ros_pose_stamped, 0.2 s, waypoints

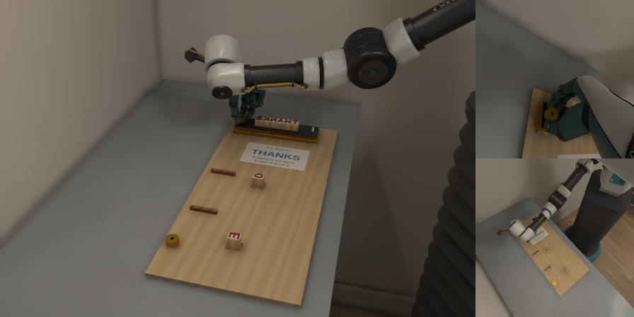R 447 -533 45, 0 1 -100, -76 -65 0, 20, tips 14 28 125, 24 63 126, 6 64 126, -10 43 56, -22 42 51. Base. Camera 774 592 654, -23 -82 -53, -96 26 1
pose: {position: {x: 0.4473, y: -0.5333, z: 0.0453}, orientation: {x: -0.909, y: 0.416, z: 0.003, w: 0.002}}
gripper: {position: 0.0205}
thumb: {thumb_x: 0.0142, thumb_y: 0.0285, thumb_z: 0.1247}
index: {index_x: 0.0239, index_y: 0.0634, index_z: 0.1255}
middle: {middle_x: 0.0063, middle_y: 0.0645, middle_z: 0.1258}
ring: {ring_x: -0.0098, ring_y: 0.0434, ring_z: 0.0557}
little: {little_x: -0.0221, little_y: 0.0421, little_z: 0.0511}
base: {forward: 0.0000, left: 0.0000, turn_left: 0.000}

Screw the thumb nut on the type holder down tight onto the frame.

pose: {position: {x: 0.4475, y: -0.5339, z: 0.0447}, orientation: {x: -0.960, y: 0.281, z: 0.000, w: 0.002}}
gripper: {position: 0.0274}
thumb: {thumb_x: 0.0142, thumb_y: 0.0245, thumb_z: 0.1247}
index: {index_x: 0.0239, index_y: 0.0674, index_z: 0.1255}
middle: {middle_x: 0.0064, middle_y: 0.0679, middle_z: 0.1256}
ring: {ring_x: -0.0099, ring_y: 0.0437, ring_z: 0.0555}
little: {little_x: -0.0217, little_y: 0.0421, little_z: 0.0511}
base: {forward: -0.0001, left: 0.0003, turn_left: 0.000}
